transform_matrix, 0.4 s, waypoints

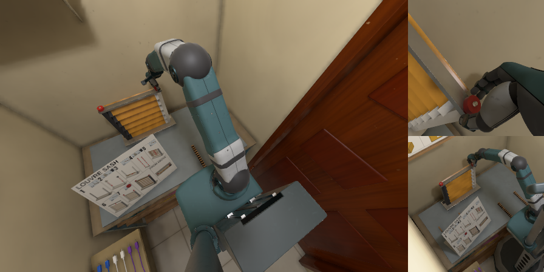R 718 65 1143, 2 -7 -100, 98 18 1, 40, tips 15 19 125, 21 75 125, 5 75 125. Base. Camera 0 140 1695, 45 -25 -86, -49 -87 0
matrix: -0.180 0.983 0.022 0.718 0.981 0.182 -0.075 0.065 -0.077 0.008 -0.997 1.143; gripper: 0.040; thumb: 0.015 0.019 0.125; index: 0.021 0.075 0.125; middle: 0.005 0.075 0.125
base: 0.000 0.000 0.000

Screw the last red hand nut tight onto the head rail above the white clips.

matrix: -0.503 0.841 0.198 0.717 0.780 0.541 -0.316 0.065 -0.372 -0.005 -0.928 1.144; gripper: 0.018; thumb: 0.015 0.031 0.125; index: 0.021 0.063 0.125; middle: 0.004 0.063 0.125
base: 0.000 0.000 -0.001
